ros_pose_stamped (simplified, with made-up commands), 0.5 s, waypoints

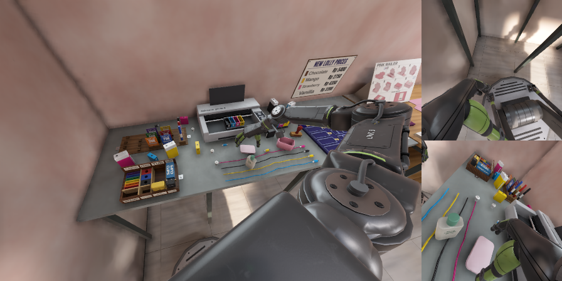R 389 -474 848, 0 1 -100, 61 79 1, 95, tips 15 -9 124, 24 102 125, 6 101 125, -10 40 66, -21 39 60. L 109 186 632, -40 -54 -74, -85 -8 52, 96, tips 15 12 123, 21 -106 124, 4 -106 125, -13 -107 122, -28 -104 102. Base. Head -33 48. Camera 85 -45 1418, 57 -36 -74, -54 -84 0
right_pose: {position: {x: 0.3889, y: -0.4741, z: 0.8475}, orientation: {x: -0.324, y: -0.946, z: -0.007, w: 0.001}}
right_gripper: {position: 0.0952}
right_thumb: {thumb_x: 0.0147, thumb_y: -0.0085, thumb_z: 0.1240}
right_index: {index_x: 0.0239, index_y: 0.1019, index_z: 0.1253}
right_middle: {middle_x: 0.0060, middle_y: 0.1014, middle_z: 0.1253}
right_ring: {ring_x: -0.0098, ring_y: 0.0405, ring_z: 0.0657}
right_little: {little_x: -0.0215, little_y: 0.0386, little_z: 0.0600}
left_pose: {position: {x: 0.1087, y: 0.1860, z: 0.6317}, orientation: {x: 0.735, y: -0.574, z: 0.010, w: 0.361}}
left_gripper: {position: 0.0960}
left_thumb: {thumb_x: 0.0150, thumb_y: 0.0120, thumb_z: 0.1231}
left_index: {index_x: 0.0211, index_y: -0.1057, index_z: 0.1242}
left_middle: {middle_x: 0.0040, middle_y: -0.1062, middle_z: 0.1253}
left_ring: {ring_x: -0.0126, ring_y: -0.1069, ring_z: 0.1215}
left_little: {little_x: -0.0282, little_y: -0.1044, little_z: 0.1022}
base: {forward: 0.0000, left: 0.0000, turn_left: 0.000}
head: {pan: -0.572, tilt: 0.834}

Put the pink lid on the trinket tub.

right_pose: {position: {x: 0.3869, y: -0.4806, z: 0.8465}, orientation: {x: -0.326, y: -0.945, z: -0.003, w: 0.001}}
right_gripper: {position: 0.0949}
right_thumb: {thumb_x: 0.0148, thumb_y: -0.0084, thumb_z: 0.1240}
right_index: {index_x: 0.0238, index_y: 0.1016, index_z: 0.1251}
right_middle: {middle_x: 0.0060, middle_y: 0.1019, middle_z: 0.1252}
right_ring: {ring_x: -0.0098, ring_y: 0.0403, ring_z: 0.0650}
right_little: {little_x: -0.0213, little_y: 0.0386, little_z: 0.0600}
left_pose: {position: {x: 0.1089, y: 0.1862, z: 0.6316}, orientation: {x: 0.735, y: -0.574, z: 0.010, w: 0.361}}
base: {forward: 0.0001, left: 0.0000, turn_left: 0.000}
